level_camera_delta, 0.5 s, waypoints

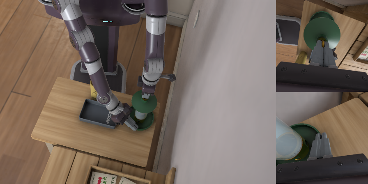R 123 1310 559, 67 63 -39, -50 0 -87, 2. L 152 1094 620, 0 100 0, -10 0 -99, 5. Base. Camera 1338, 9 86 50, 99 -11 0

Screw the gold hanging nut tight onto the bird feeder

R500501500500500500498 L501500500499621499538 B500500500
